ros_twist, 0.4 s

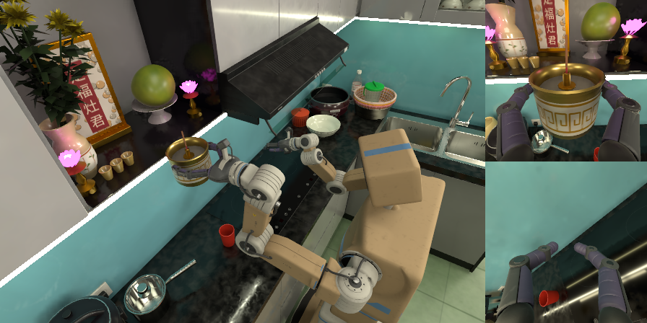R 606 -254 349, 87 2 -49, -33 -71 -62, 25, tips 0 -21 146, 0 21 147. L 488 324 750, 100 0 -5, 0 -100 1, 101, tips 0 60 147, 0 -57 147. Camera -4 722 1219, 49 -60 -63, -82 -57 -8

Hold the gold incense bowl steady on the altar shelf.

right_twist: {linear: {x: 0.001, y: -0.001, z: -0.085}, angular: {x: 0.00, y: 0.00, z: 0.00}}
right_gripper: {position: 0.025}
right_thumb: {thumb_x: 0.000, thumb_y: 0.000, thumb_z: 0.000}
right_index: {index_x: 0.000, index_y: 0.000, index_z: 0.000}
left_twist: {linear: {x: 0.001, y: 0.000, z: -0.085}, angular: {x: 0.00, y: 0.00, z: 0.00}}
left_gripper: {position: 0.086}
left_thumb: {thumb_x: 0.000, thumb_y: 0.000, thumb_z: 0.000}
left_index: {index_x: 0.000, index_y: 0.000, index_z: 0.000}
